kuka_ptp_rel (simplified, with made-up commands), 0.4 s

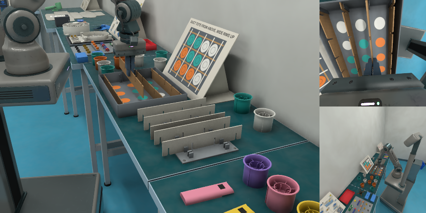R joints -27 27 -35 131 35 32 39, 424 -10 858, -2 5 -100, -97 -26 0, 2. Torso joints 493. Base. Camera 423 -1113 1236, 9 90 -43, 99 -10 -1

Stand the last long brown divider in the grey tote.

PTP_REL {A1 2.98, A2 2.31, A3 2.56, A4 -0.11, A5 2.73, A6 -2.00, A7 -3.16}
GRIP(0.0)
